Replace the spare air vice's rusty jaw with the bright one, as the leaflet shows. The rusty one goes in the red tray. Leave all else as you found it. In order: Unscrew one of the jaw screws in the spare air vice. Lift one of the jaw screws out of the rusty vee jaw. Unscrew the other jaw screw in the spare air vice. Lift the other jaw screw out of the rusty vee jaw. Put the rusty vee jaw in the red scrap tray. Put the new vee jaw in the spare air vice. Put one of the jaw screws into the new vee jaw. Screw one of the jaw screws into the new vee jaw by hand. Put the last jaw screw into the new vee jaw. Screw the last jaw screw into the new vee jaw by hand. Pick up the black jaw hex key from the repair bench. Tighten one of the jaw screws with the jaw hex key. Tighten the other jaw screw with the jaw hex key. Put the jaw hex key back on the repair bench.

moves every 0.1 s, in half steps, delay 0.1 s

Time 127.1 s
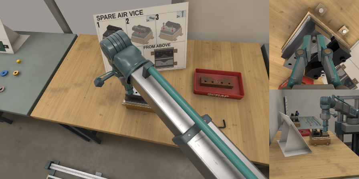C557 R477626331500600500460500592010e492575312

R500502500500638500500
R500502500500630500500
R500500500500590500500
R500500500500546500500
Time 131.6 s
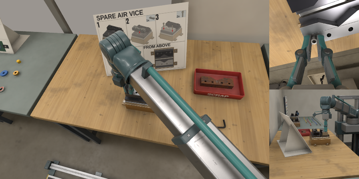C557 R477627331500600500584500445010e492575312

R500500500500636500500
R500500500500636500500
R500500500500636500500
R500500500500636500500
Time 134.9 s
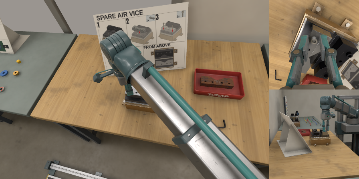C557 R477627331500600500471500596021e492575312

R519476516500432500500
R528490524500404500500
R531496527500384500500
R535500529500376500500
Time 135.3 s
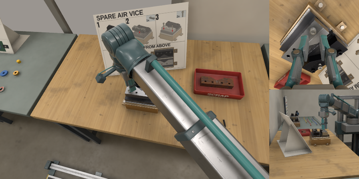C557 R480622334500600500440500580021e494572314

R535500529500372500500
R536500530500372500500
R535500529500372500500
R535500529501372498500
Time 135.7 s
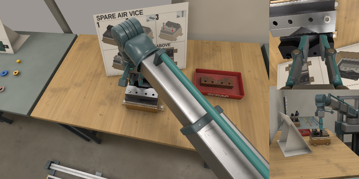C557 R486622339499600500401500517021e500572319

R534500531501372498500
R534500531500372500500
R535500532500372500500
R535502529500380500500
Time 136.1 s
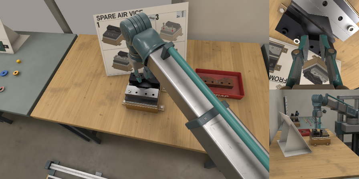C557 R492622344500600500418500443021e505571324

R530502525502392501500
R522508518500416500500
R516520513500444500500
R508524506500470500500
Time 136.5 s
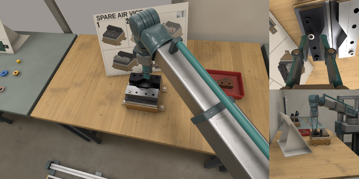C557 R497623348500600500471500404021e510572327

hold
R500506500500496500479
hold
hold
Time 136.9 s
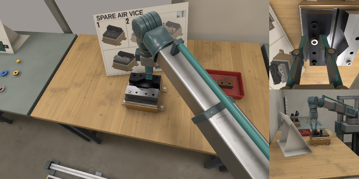C557 R498626349500600500484500401021e511575328

hold
hold
hold
hold
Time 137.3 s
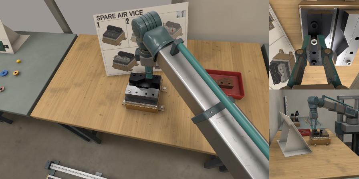C557 R498626349500600500484500401011e511574328

hold
R500488500
R500476500
R500464500
R500458500
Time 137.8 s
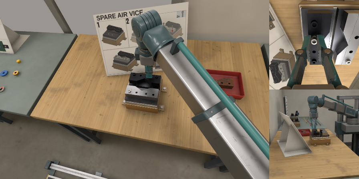C557 R498624349500600500484500401010e511573328

R500452496500488500500
R501450489500472500500
R504460475500440500500
R506476463500412500500
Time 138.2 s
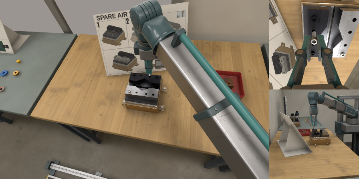C557 R498615348500600500494500400010e511564327

R506492454500392500500
R507496452500382500500
R508498450500380500500
R508498450500378500500
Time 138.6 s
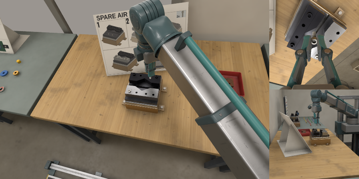C557 R499613341500600500547500412010e511564321

R508498450500378500500
R508500450500380500500
R506504454500386500500
R506512458500398500500
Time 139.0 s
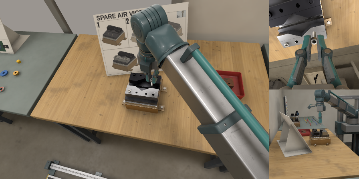C557 R500613333500600500594500467010e513563312

R504524471500424500500
R503532481500452500500
R500526491500476500500
R500512496
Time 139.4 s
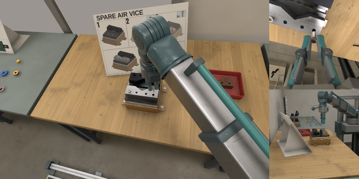C557 R501617326500600500598500518010e514568306

hold
hold
hold
R500502500500502500500
R499508502500506500500
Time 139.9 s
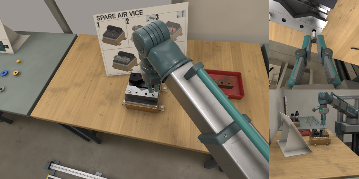C557 R501618326500600500598500521010e514568306

R499512502500508500500
R499514502
R500514500
R500514500
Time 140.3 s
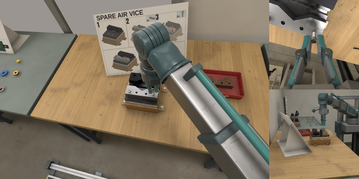C557 R501620326500600500599500517010e514569306

R500514500
R500514500
R500514500
R500514500
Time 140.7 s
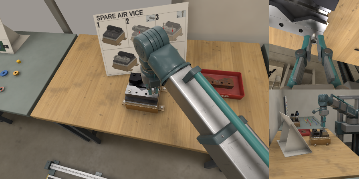C557 R501622326500600500599500517010e514572306

R500514500
R500514500
R500514500
R500514500
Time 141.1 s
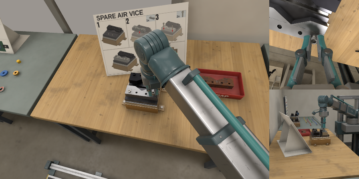C557 R501625326500600500599500517010e514574306

hold
R500506500
hold
R500500500
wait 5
R500502500500544500500
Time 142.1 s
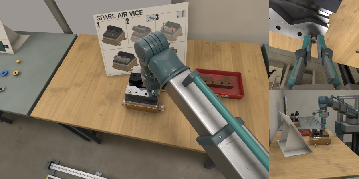C557 R501626326500600500599500517010e514575306

R500504500500588500500
R500504500500620500500
R500504500500626500500
R500504500500628500500
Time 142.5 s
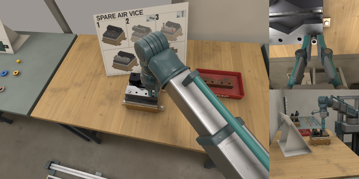C557 R501626326500600500595500467010e514575306

R500504500500630500500
R500504500500630500500
R499504502500630500500
R499504502500630500500
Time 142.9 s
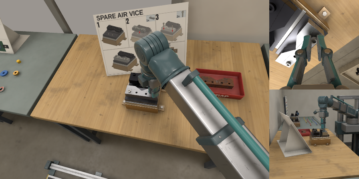C557 R501626326500600500544500410010e514575306

R499504502500630500500
R499504502500630500500
R499504502502630501500
R499504502502630501500
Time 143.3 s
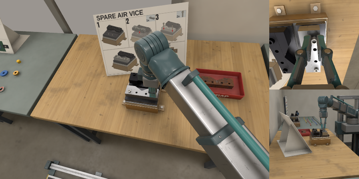C557 R501626326500600500468500405010e514575306

R499504502500630500500
R499504502500628500500
R499504502500628500500
R499504502500630500500
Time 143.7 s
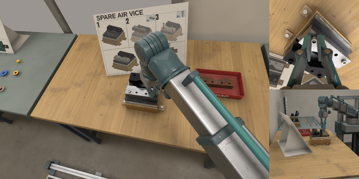C557 R501626326500600500411500455010e514575306

R501504503500630500500
R501504503500630500500
R501504503500630500500
R501504503500630500500
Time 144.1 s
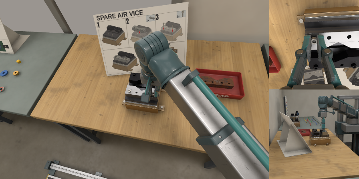C557 R501626326500600500405500531010e514575306

R501504503500630500500
R501504503500630500500
R501504503500630500500
R502504501501630498500
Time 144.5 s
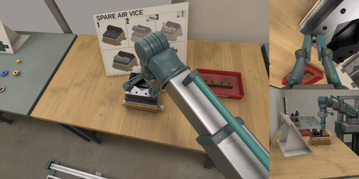C557 R501626326500600500455500589010e514575306

R502504501501630498500
R502504501500630500500
R502504501500622500500
R502504501500586500500
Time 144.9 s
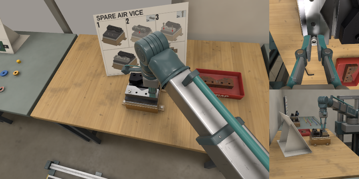C557 R501626326500600500531500595010e514575306

hold
R502504501500514500500
hold
hold
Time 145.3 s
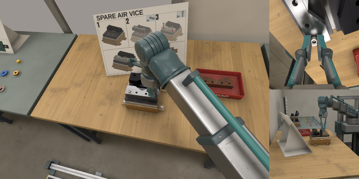C557 R501626326500600500557500582010e514575306

R500500500
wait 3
R500502500500502500510
R502504501500498500500
R502504501500462500500
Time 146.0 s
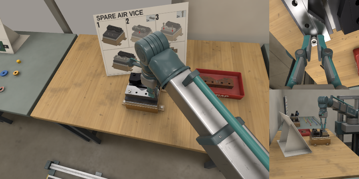C557 R501626326500600500557500582013e514575306

R500504500500420500500
R500500500500386500500
R500500500500376500500
R500500500500372500500
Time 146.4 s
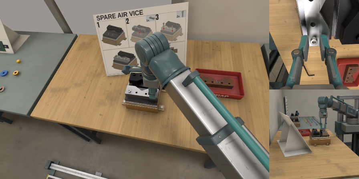C557 R501626326500600500513500599021e515576306

R500500500500372500500
R500500500500372500500
R500500500500372500500
R500500500500372500500
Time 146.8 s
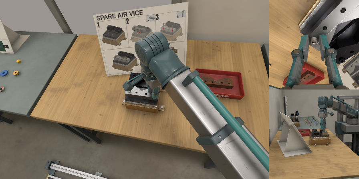C557 R501626326500600500440500580021e514576306

R500500500500372500500
R500500500500372500500
R500500500500372500500
R500500500500372500500
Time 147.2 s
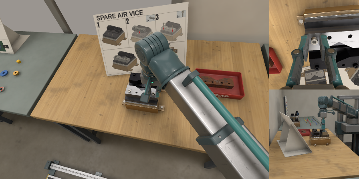C557 R501626326500600500400500505021e514576306

R500498500500372500500
R500498500500372500500
R500500500500372500500
R500500500500372500500
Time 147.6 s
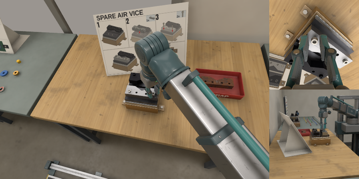C557 R501626326500600500419500441021e514575306

R500500500500372500500
R500500500500372500500
R500500500500372500500
R500500500500372500500
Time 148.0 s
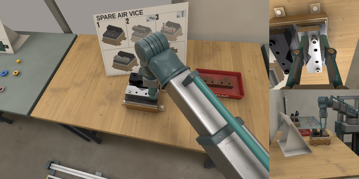C557 R501626326500600500483500401021e514575306

R500500500500372500500
R500500500500372500500
R500500500500372500500
R500500500500372500500
